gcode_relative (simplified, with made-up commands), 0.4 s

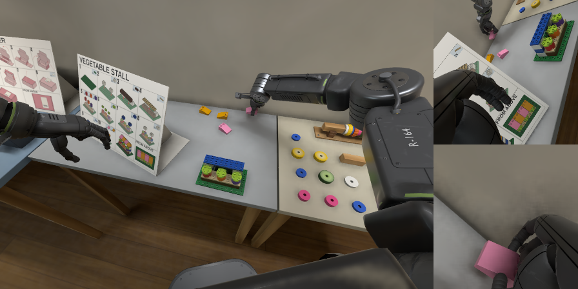R 680 -269 45, 0 0 -100, 93 -37 0, 15, tips 14 22 90, 14 62 91, 5 37 55, -8 33 50, -18 33 45. L 424 238 202, 0 0 -100, -50 87 0, 54, tips 12 -6 104, 20 -73 105, 6 -73 105, -8 -34 55, -18 -33 50. Base. Head -10 50. Camera 130 -13 522, 63 -11 -77, -17 -98 0

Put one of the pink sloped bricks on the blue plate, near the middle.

T1 G91 G1 X-62.4 Y37.2 Z47.2 A-0.1 B-0.3 C20.4 S0.0
T1 M100 (thumb) -0.7 1.0 0.0
T1 M100 (middle) 0.0 1.0 -1.1
T1 M100 (ring) 0.1 0.9 -1.9
T1 M100 (little) -0.3 0.9 -0.8
T2 G91 G1 X0.0 Y0.0 Z0.0 A0.0 B0.0 C0.0 S54.2
